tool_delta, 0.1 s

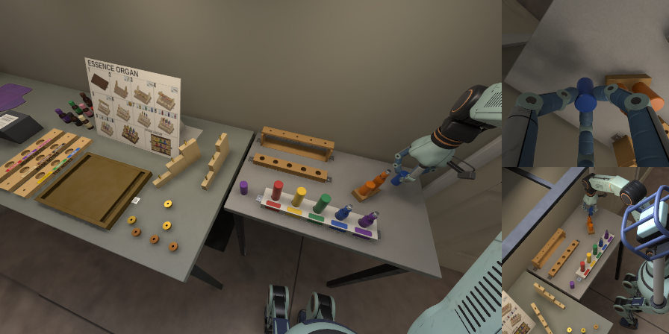R 487 496 335, 0 100 0, -99 0 11, 20, tips 0 -18 145, 16 9 146, -15 10 145. Base. Camera 594, 0 81 59, 100 0 0

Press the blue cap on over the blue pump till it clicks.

R507511448500500500485t500525484i467482474m531481475 B500500500
